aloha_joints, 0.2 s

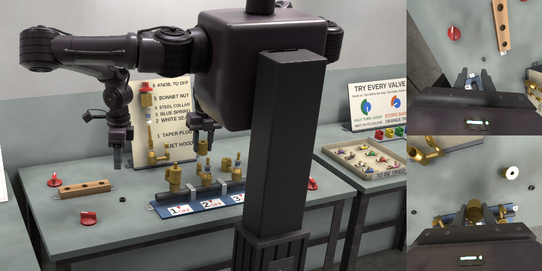R joints 93 14 -119 107 -62 -6 8, 366 -26 130, 1 0 -100, -12 -99 0, 36. L joints 97 76 -124 132 -68 -17 -150, 301 284 156, 0 0 -100, 93 -38 0, 32. Torso joints 846. Base. Camera -1121 741 896, 82 -42 -40, -43 -90 6
[1.688, 1.322, -2.160, 2.299, -1.183, -0.288, -2.617, 0.29, 1.615, 0.240, -2.077, 1.866, -1.080, -0.107, 0.137, 0.33, 0.846, 0.000, 0.000, 0.000]

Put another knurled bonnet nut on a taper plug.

[1.689, 1.323, -2.160, 2.300, -1.185, -0.288, -2.617, 0.29, 1.678, 0.213, -2.044, 1.990, -1.115, -0.090, 0.132, 0.28, 0.846, 0.000, 0.000, 0.000]
